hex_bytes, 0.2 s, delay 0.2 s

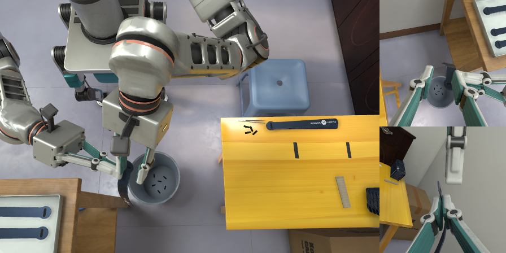R -162 593 82, 91 0 -41, -29 -71 -64, 2. L -119 542 75, -22 85 -47, -91 -1 41, 34. Camera 1478, 0 96 29, 100 0 0

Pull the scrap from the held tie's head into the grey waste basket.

8017FF801800800800FFD7B380585C800800800C39
